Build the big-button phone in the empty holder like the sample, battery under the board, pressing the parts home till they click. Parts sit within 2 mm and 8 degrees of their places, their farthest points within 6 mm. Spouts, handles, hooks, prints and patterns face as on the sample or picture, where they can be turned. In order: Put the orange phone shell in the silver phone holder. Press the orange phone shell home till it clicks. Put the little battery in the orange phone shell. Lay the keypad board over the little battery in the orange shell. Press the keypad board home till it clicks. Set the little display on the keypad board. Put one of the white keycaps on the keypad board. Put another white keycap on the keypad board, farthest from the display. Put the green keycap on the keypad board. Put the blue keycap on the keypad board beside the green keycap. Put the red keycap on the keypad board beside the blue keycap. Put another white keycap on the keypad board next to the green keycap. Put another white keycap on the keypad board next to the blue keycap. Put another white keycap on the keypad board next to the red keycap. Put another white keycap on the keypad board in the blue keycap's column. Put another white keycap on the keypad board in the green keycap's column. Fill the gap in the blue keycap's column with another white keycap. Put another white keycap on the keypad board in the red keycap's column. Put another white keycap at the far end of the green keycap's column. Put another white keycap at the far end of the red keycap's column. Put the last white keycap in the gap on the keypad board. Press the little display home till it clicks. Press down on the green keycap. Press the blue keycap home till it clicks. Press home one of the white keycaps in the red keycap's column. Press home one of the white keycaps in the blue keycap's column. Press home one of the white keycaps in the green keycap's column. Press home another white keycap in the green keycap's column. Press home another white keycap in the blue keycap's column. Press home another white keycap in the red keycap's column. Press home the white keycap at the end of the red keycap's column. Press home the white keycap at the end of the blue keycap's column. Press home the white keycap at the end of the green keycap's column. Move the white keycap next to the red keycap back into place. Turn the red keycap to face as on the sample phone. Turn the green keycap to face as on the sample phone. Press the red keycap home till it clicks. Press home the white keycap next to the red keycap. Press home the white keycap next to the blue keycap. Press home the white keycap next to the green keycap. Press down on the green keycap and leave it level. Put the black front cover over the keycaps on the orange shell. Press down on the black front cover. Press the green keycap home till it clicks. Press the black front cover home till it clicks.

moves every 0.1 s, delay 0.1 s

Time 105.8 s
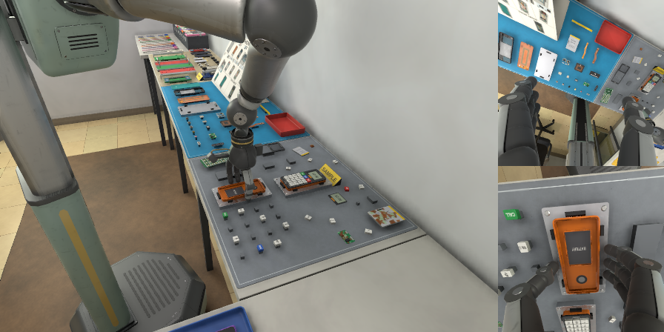C534 R495633420499600500464499593070t500456645i523544646m500544646r477544646e510514362 L484532541500600499565499424126t500576645i523426647m500426647r477426647e408451534

R499498500i500498500m500498500r500498500
R499493500
R498487500
R498483500
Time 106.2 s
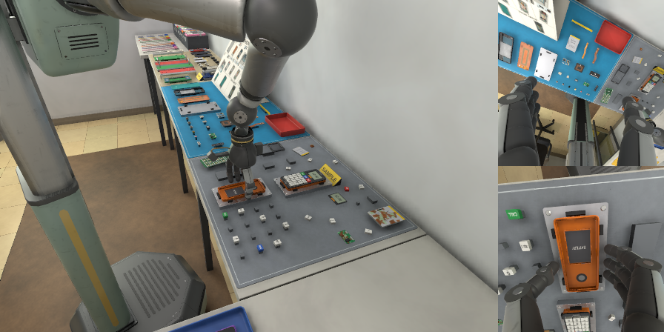C534 R495631420499600500464499593069t500456645i523543646m500543646r477543646e510514361 L484532541500600499565499424126t500576645i523426647m500426647r477426647e408451534

R499482500
R499488500
hold
hold
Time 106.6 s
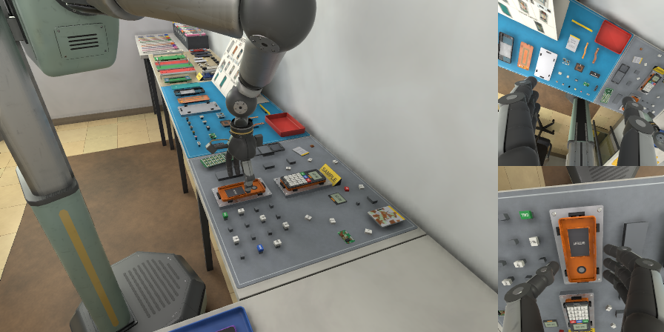C534 R494625419499600500464500593069t500456645i523543646m500543646r477543646e509511359 L484531541500600499565499424126t500576645i523426647m500426647r477426647e408451535

hold
hold
Ri500499501m500499501
Rt500513504i500495503m500495503r500495503
Rt500535505i500485507m500485507r500488506
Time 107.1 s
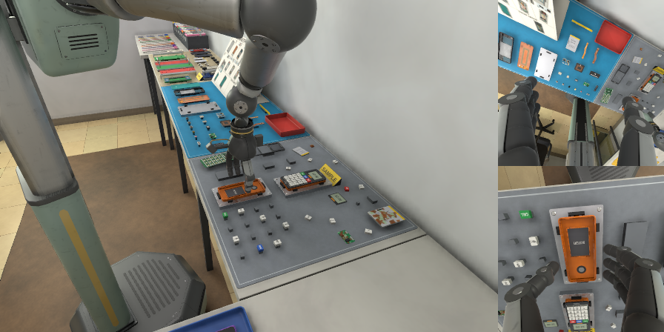C534 R495625420499600500464500593069t500456645i523542646m500542646r477543646e509511359 L484532541500600499565499424126t500576645i523426647m500426647r477426647e408451535

Rt500557499i500477508m500477508r500476508
Rt500569484i500472506m500472506r500471506
Rt500554481
Ri500487500m500487500
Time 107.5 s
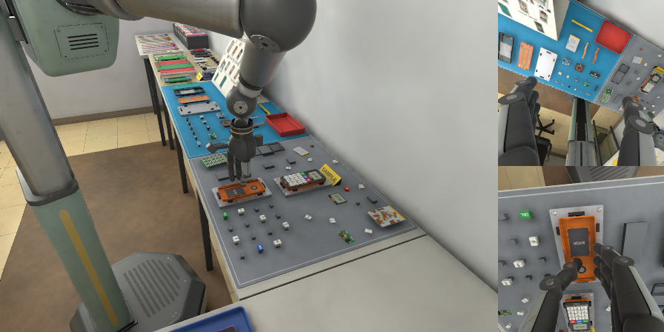C534 R495625420499600500464500593003t500504648i523524656m500524656r477524655e509511359 L484532541500600499565499424126t500576645i523426647m500426647r477426647e408451534

Rt500519489i500498500m500494500r500496500
Rt500510493i500496497m500483496r500497497
Rt500501496i500494486m500474485r500494486
Rt500487500i500494467m500475465r500495467
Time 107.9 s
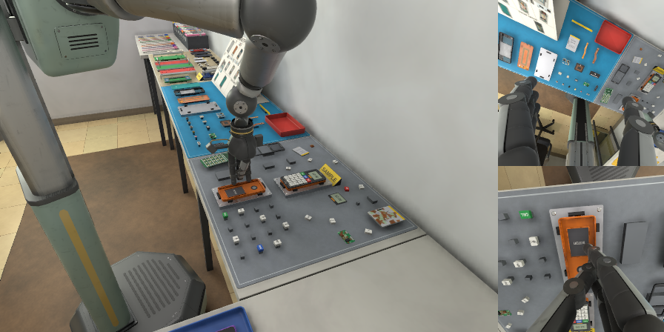C534 R495625420499600500464500593000t500519644i523512656m500531658r477511655e509511359 L484532541500600499565499424126t500576645i523426647m500426647r477426647e408451534

Rt500479502i500504459m500485455r500504459
Rt500481501i500509469m500488464r500509469
Rm500488474
Rt500493500m500500493
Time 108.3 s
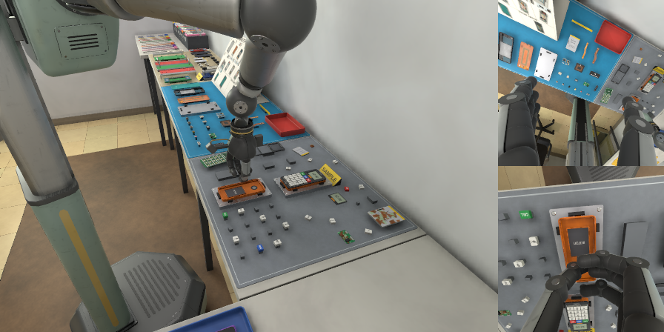C534 R495625420499600500464500593000t500504644i523507614m500514620r477506613e509511359 L484532541500600499565499424126t500576645i523426647m500426647r477426647e408451535

Rt500497500i500502498m500500496
R498500500499500499500t500501500m500500496r500501499
R496503500493500497500t500500501m500499496
R495506501487500495500m500499498
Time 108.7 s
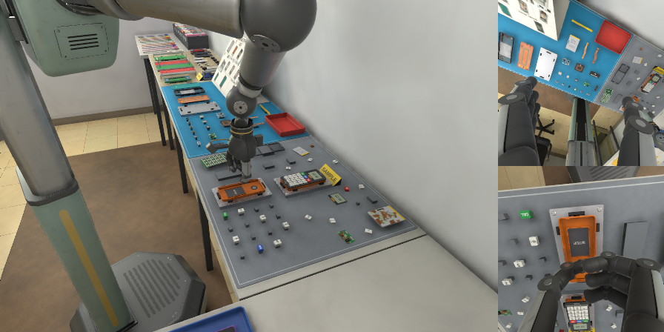C534 R495625420500600500464500593000t500499644i523511608m500513611r477510609e509512359 L484532541500600499565499424126t500576645i523426647m500426647r477426647e408451535

R495507503485500494500t500500501
R496507502485500494500
R495507500486500495500
R495507500488500495500t500501500m500499499e506510551
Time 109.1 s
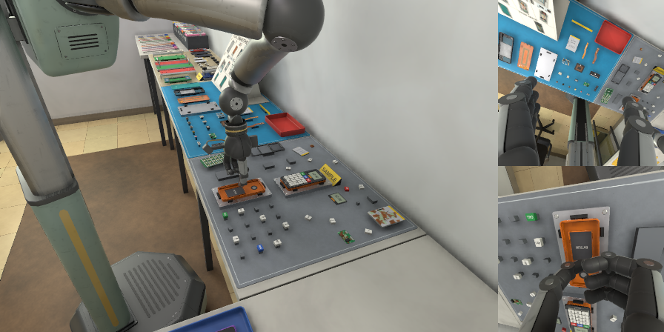C534 R494629420508598479464522591000t500499645i523511608m500512609r477511608e516516382 L484532541500600499565499424126t500576645i523426647m500426647r477426647e408451534

R496509499492500497500e503506537
R498510500e501503520
R499512500e500504508
R499516500
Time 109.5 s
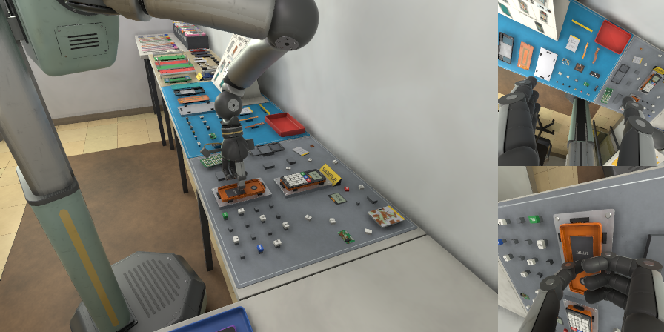C534 R493632419513594468466535587000t500500644i523511608m500511608r477511608e518519397 L484531541500600499565499424126t500576645i523426647m500426647r477426647e408450534

R499515500t500502501
R499515500t500502502
Rt500502502
hold
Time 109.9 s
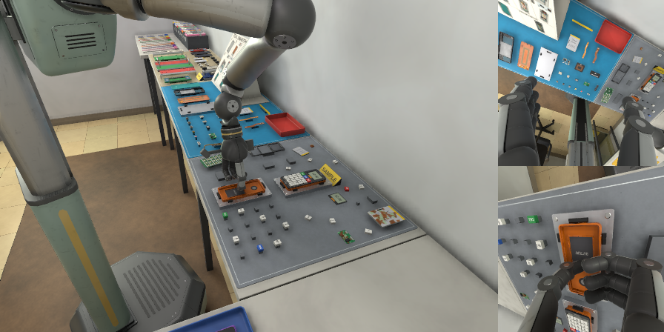C534 R493632419513593467465536587000t500498643i523511608m500511608r477511608e518519398 L483531541500600499565499424126t500576645i523426647m500426647r477426647e409451534

R499513500t500502503
R499505500
R500496500503500501500
R504489503507500502500t500503502
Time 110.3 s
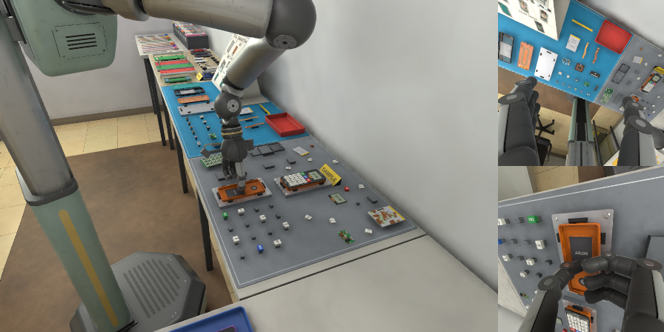C534 R493632420513594467465535587000t500498644i523511608m500511608r477511608e518519398 L483532541500600499565499424126t500576645i523426647m500426647r477426647e409451534

R508483507511500504500
R509484510514500506500t500501499
R511488512516500506500
R511492512516500505500
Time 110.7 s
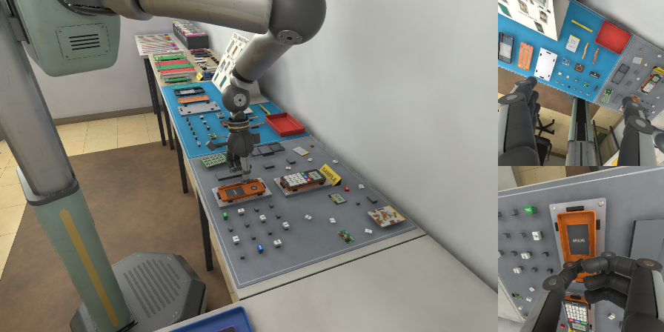C534 R496627423507598481464520591000t500501646i523511608m500511608r477511608e517513383 L484532541500600499565499424126t500576645i523426647m500426647r477426647e408450534

R510495511514500504500
R506498507508500503500t500499500
hold
hold
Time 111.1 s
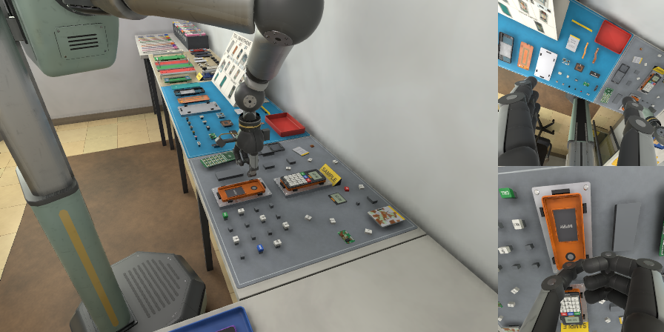C534 R500625427500600500463500593000t500501645i523511608m500511608r477511608e513511368 L484531540500600499565499424126t500576645i523426647m500426647r477426647e408451534

hold
hold
hold
hold
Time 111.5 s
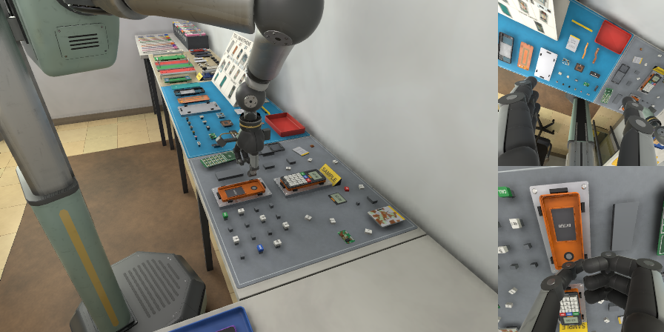C534 R500625428500600500463500593000t500500645i523511608m500511608r477511608e513511367 L484532541500600499565499424126t500576645i523426647m500426647r477426647e408450535

R499500499
hold
hold
hold
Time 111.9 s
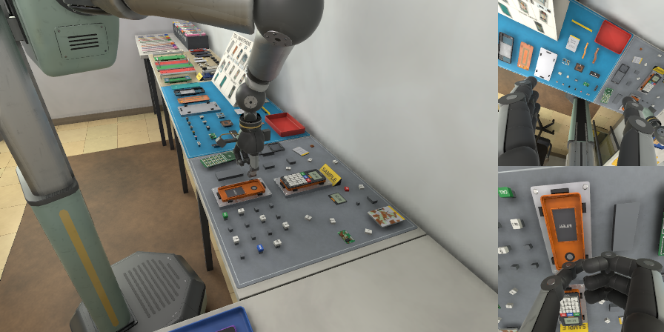C534 R500625427500600500463500593000t500500645i523511608m500511608r477511608e513511367 L484531541500600499565499424126t500576645i523426647m500426647r477426647e408450534

Rt500496501i500502505m500501504r500502505
Rt500478506i500517524m500509521r500517524
Rt500451507i500552535m500533537r500550536
Rt500436500i500576520m500549532r500580518
Rt500443494i500571496m500551516r500566501
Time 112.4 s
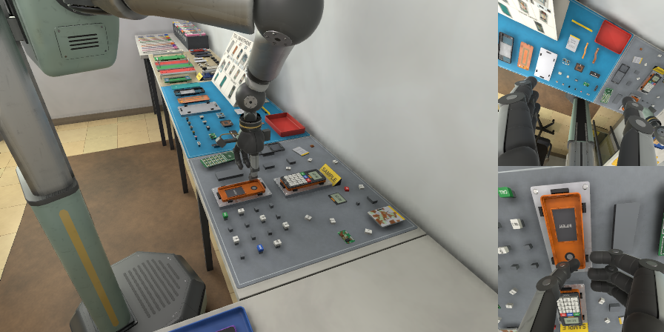C534 R500625427500600500463500593024t500481651i523530635m500522631r477529634e513511367 L484531541500600499565499424126t500576645i523426647m500426647r477426647e408450534

Ri500542485m500533502r500539488
Rr500515491
Ri500506496r500509493
Ri500503498
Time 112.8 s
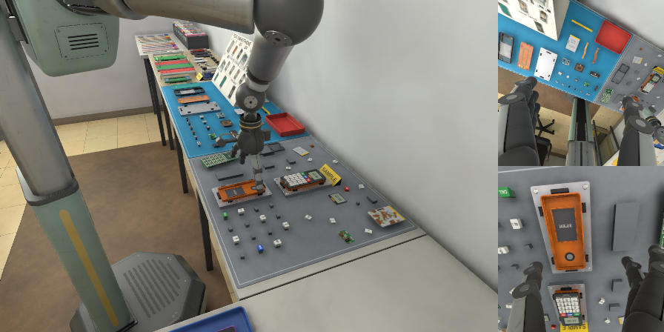C534 R500625427500600500463500593126t500427646i523599632m500573647r477597634e513511367 L484532541500600499565499424126t500576645i523426647m500426647r477426647e408450535

Rt500502499m500497500
R500499501t500506499m500493500
R502499503500502500500t500509500m500490500
R504499507500505500500t500510500m500490500
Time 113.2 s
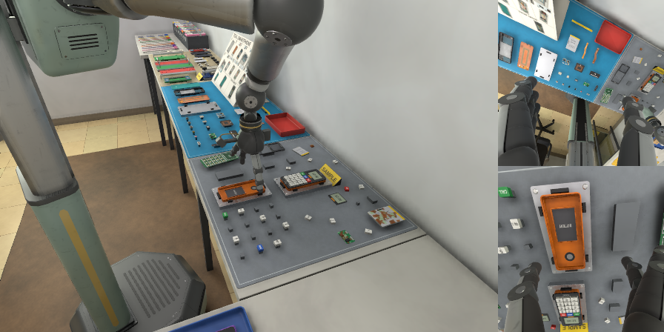C534 R500625427500600500463500593124t500428645i523602629m500570647r477602630e513511367 L484531541500600499565499424126t500576645i523426647m500426647r477426647e408450535

R507499511501508500500t500509500m500490500
R511499515501510500500t500508499m500490499e505499514
R515499518501513500500t500506499m500489499e506499518
R517498521501515500500t500506500m500489500e506500519
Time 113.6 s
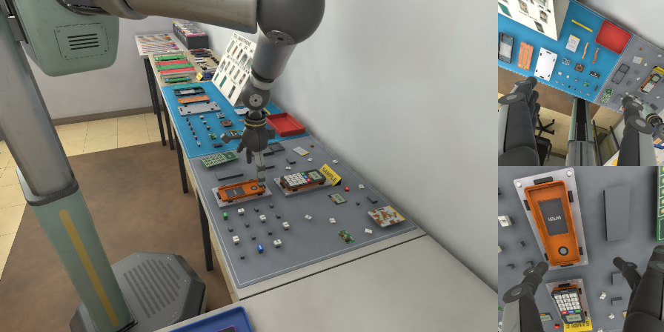C534 R504625432500600501474499597100t500439645i523602629m500557647r477602630e514511371 L484531541500600499565499424126t500576645i523426647m500426647r477426647e408450535

R518498523501516500500t500507500m500489498e506501520
R518499523501516500500t500508500m500489494e506500520
R518499522501516500500t500509500m500489489
R518498522501516499500t500509499m500490487
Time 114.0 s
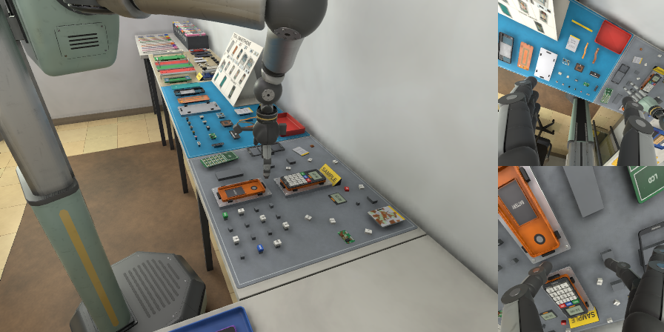C534 R513625442500600502498498600078t500446645i523602629m500542644r477602630e517511379 L484532541500600499565499424126t500576645i523426647m500426647r477426647e408450535

R518499522501516499500t500509495m500496493
R518499523501516500500t500509492m500496495
R518499523502516500500t500509490
R519499523502516499500t500509487
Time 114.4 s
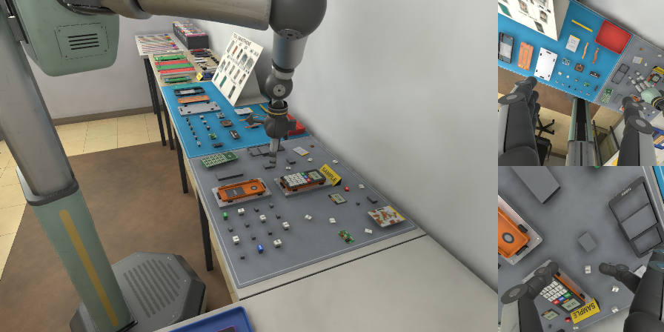C534 R521625452500600503523497597058t500457642i523602629m500533633r477602630e518512387 L484531541500600499565499424126t500576645i523426647m500426647r477426647e408450535

R518499522501516499500t500507493m500500499
R518498523501516499500t500507500i500499501m500488495r500499501
R518498522501516499500t500496503i500500499m500499500r500500499e501502525
R518498522501516499500t500499498
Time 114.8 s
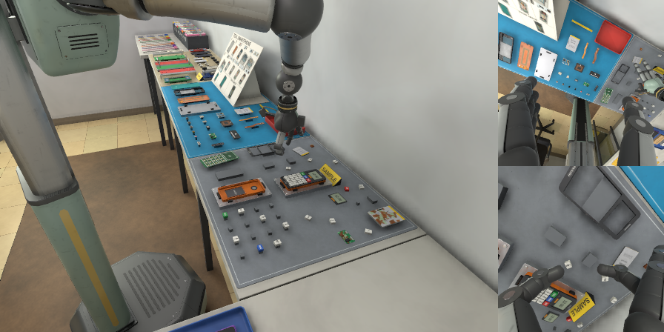C534 R530625462502600504546495589043t500467631i523602630m500528630r477602630e519515396 L484532541500600499565499424126t500576645i523426647m500426647r477426647e408450535

R518499523501516499500t500502498i500501499m500500501r500501499
R517499523501516499500t500502497m500503501
R517502521501515499500i500503498r500503498
R516509519501514499500i500503497r500504497
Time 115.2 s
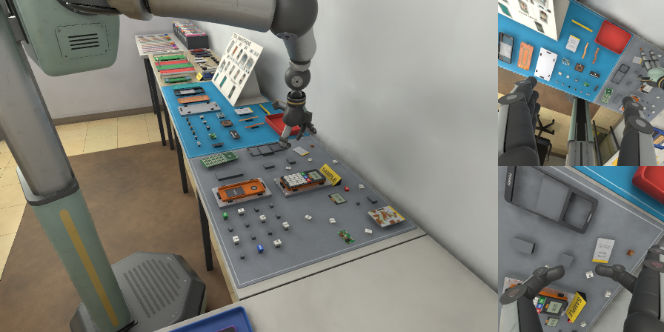C534 R539625472504600505566494574042t500468630i523600632m500527630r477600632e518516406 L484532541500600499565499424126t500576645i523426647m500426647r477426647e408450535

R513516515500512499500i500502498m500501500r500502498
R509520512500509499500
R505519508501505499500r500501499
R502512503501502499500
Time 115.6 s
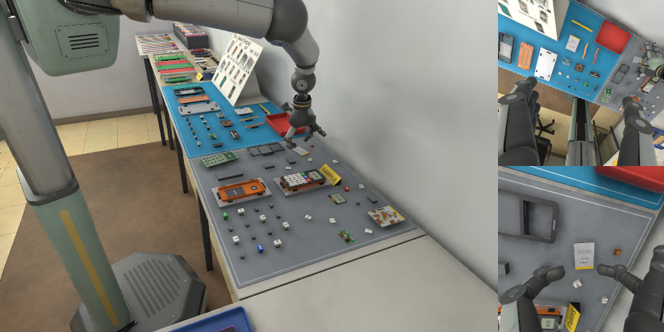C534 R545632480506600504579493561044t500468629i523602629m500530631r477601631e516522417 L484532541500600499565499424126t500576645i523426647m500426647r477426647e408450535

R500505501500501499500
hold
R498499500500500500500
hold
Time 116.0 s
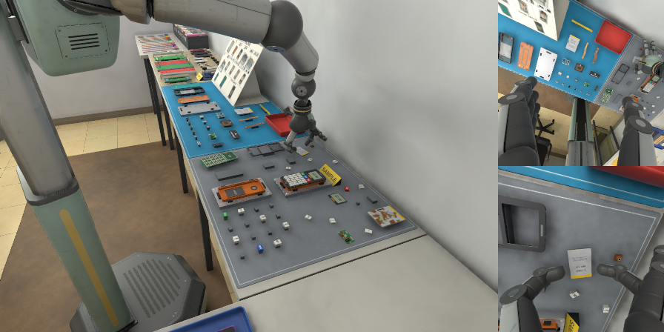C534 R546636481507600504580492559044t500468629i523603629m500530631r477601631e515525419 L484531540500600499565499424126t500576645i523426647m500426647r477426647e408450535

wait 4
R498498500
hold
hold
hold
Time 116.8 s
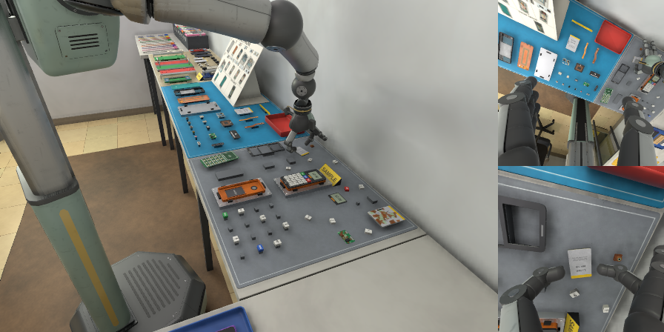C534 R546636481506600505580492559044t500468629i523603629m500530631r477601631e515525419 L484532541500600499565499424126t500576645i523426647m500426647r477426647e408450535

R499503499500501500500
R500508499
R500509499
R499506499
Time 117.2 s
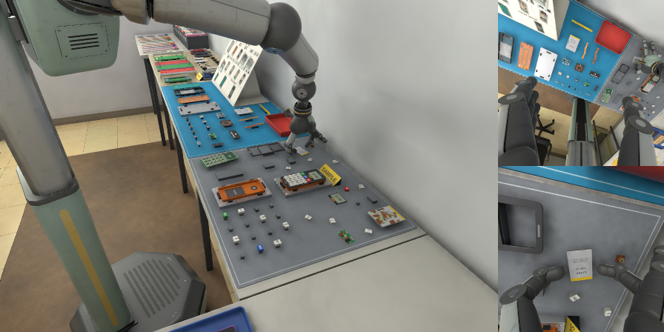C534 R546638481506600504581492558044t500468629i523603629m500530631r477601631e514526420 L484532541500600499565499424126t500576645i523426647m500426647r477426647e408450535

hold
R498500500
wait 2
Rt500504500m500496500
Rt500506500m500495500
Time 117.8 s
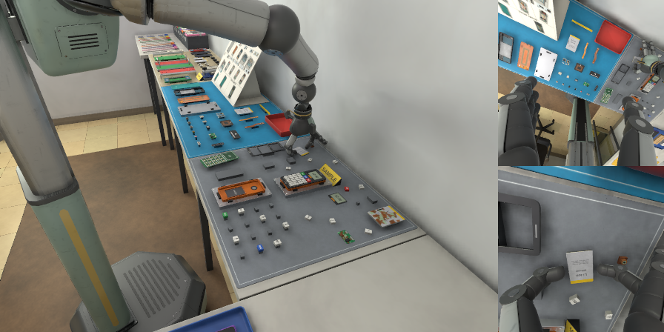C534 R546639481506600504581493558044t500469629i523603629m500530631r477601631e514527420 L484531541500600499565499424126t500576645i523426647m500426647r477426647e408450535

Rm500495500
Rm500495500
Rt500503501m500495500
Rm500495500
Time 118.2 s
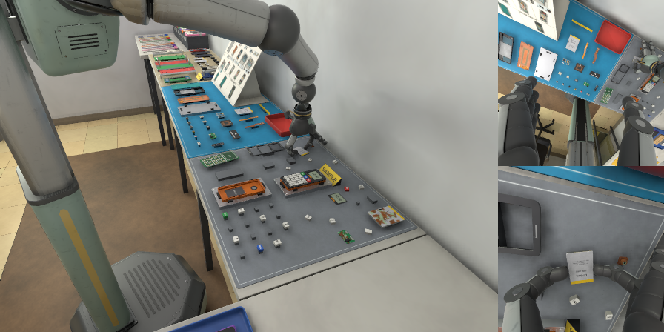C534 R546639481506600504581492558031t500474629i523603629m500523631r477601631e514527420 L484532541500600499565499424126t500576645i523426647m500426647r477426647e408450535

Rt500503500m500495500
Rt500499500m500498499r500501499
Rt500500499i500496503m500497498r500499501
Ri500494505r500497502
Rt500502499i500494505m500496498r500497502
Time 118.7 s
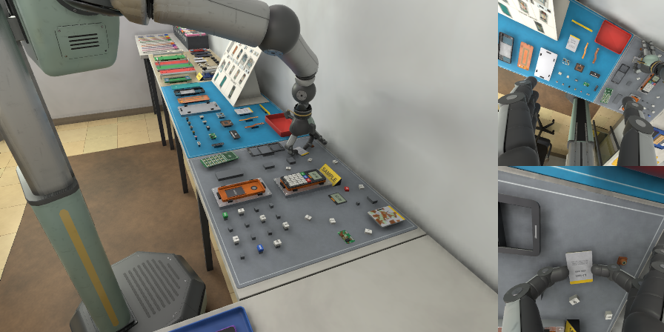C534 R546639481506600505581492558030t500474628i523600631m500522631r477600631e514527420 L484532541500600499565499424126t500576645i523426647m500426647r477426647e408450535

Rt500502500i500494504m500496499r500497502
Ri500494504r500494504
hold
hold
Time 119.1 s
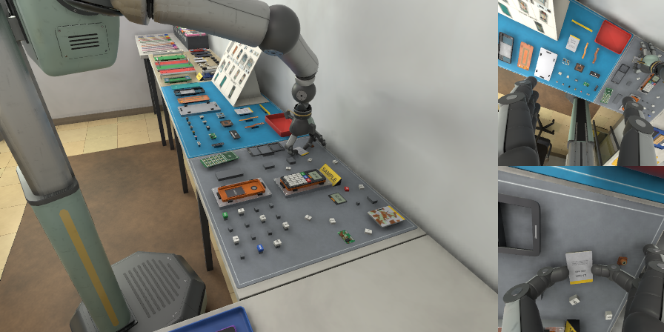C534 R546639481506600505581492558030t500474628i523593636m500522631r477594635e514527420 L484531541500600499565499424126t500576645i523426647m500426647r477426647e408450535

R499497500e499497504
R498493499i500499501r500498501e501494502
R494485495500497500500
R488479488500493500500
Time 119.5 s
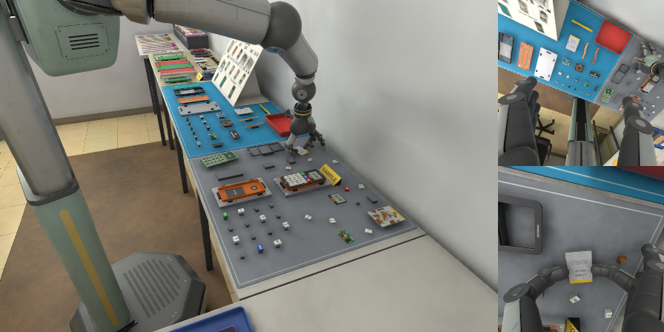C534 R546638480506600504580492559030t500474629i523592637m500521631r477591637e514526420 L484532541500600499565499424126t500576645i523426647m500426647r477426647e408450534

R477482476500486500500
R467488465499479500500
R459494456499474500500e505487457
R456497453499472501500
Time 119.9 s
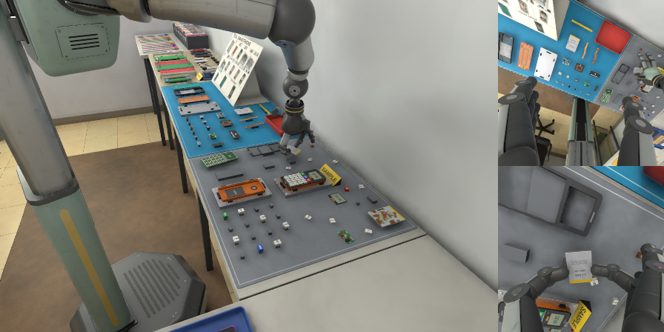C534 R535631468505600505563493577030t500474629i523591638m500521631r477590638e518520405 L484531541500600499565499424126t500576645i523426647m500426647r477426647e408450535

R454499452498471501500
R454499453499471501500
R454500453499471501500e493495460
R455500452498471500500e492493463
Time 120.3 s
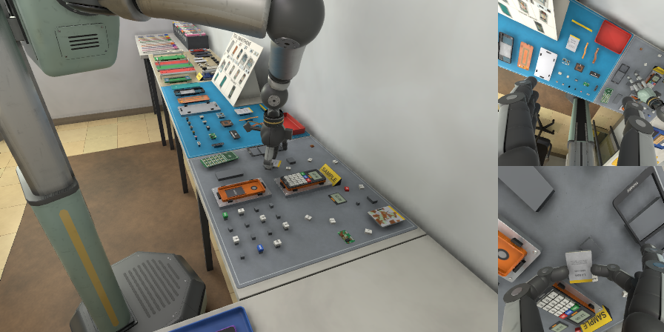C534 R516631447502600506524494597030t500474629i523591638m500521631r477590638e517515384 L484532541500600499565499424126t500576645i523426647m500426647r477426647e408450534

R455500452498471500500e490495465
R456500453498471500500
R461500459499474500500
R467500464498479500500e485504469
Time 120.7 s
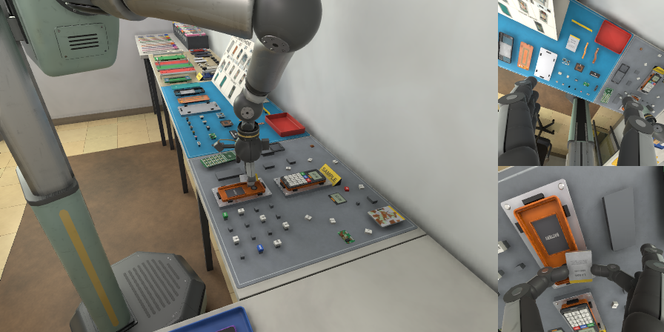C534 R497631426500600504481496598030t500474629i523591638m500521631r477590638e512513367 L484532541500600499565499424126t500576645i523426647m500426647r477426647e408451535

R478499477499487500500
R488499489499493500500
hold
hold
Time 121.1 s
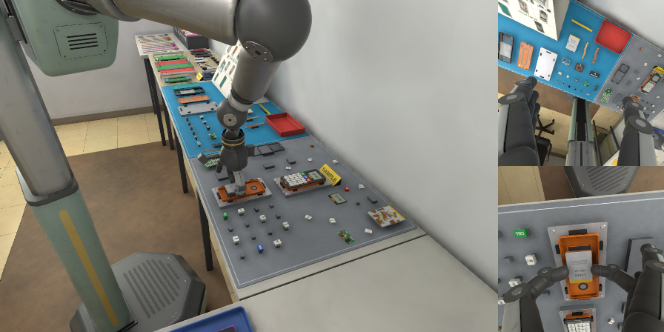C534 R489631417499600503463497593030t500474629i523591638m500521631r477590638e507514357 L484531540500600499565499424126t500576645i523426647m500426647r477426647e408450535

hold
hold
R498502499501500501500
R498505499
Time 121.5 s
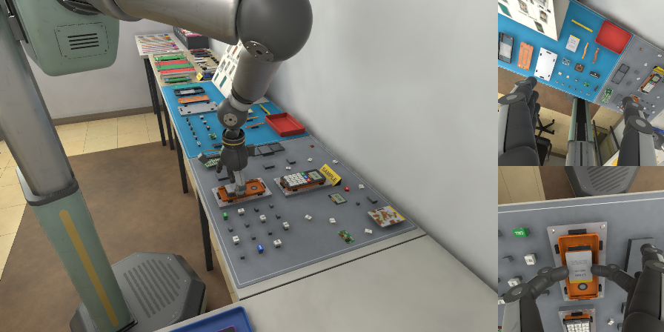C534 R489631417499600503464497593030t500474629i523591638m500521631r477590638e507514357 L484532541500600499565499424126t500576645i523426647m500426647r477426647e408450535

R499506500501500501500
R499504501501500501500
R499503501501500501500
hold
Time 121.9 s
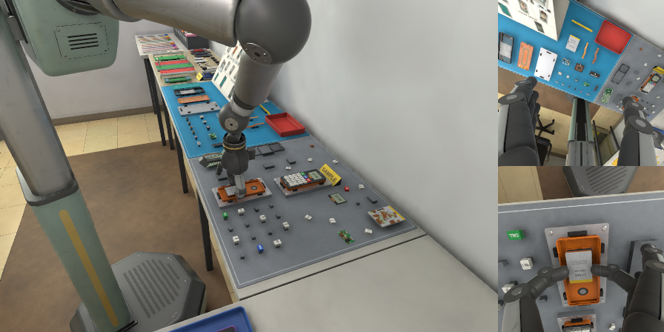C534 R489634417497600504464495593030t500474629i523591638m500521631r477590638e507515357 L484532541500600499565499424126t500576645i523426647m500426647r477426647e408450535

hold
hold
R498500501
hold
hold
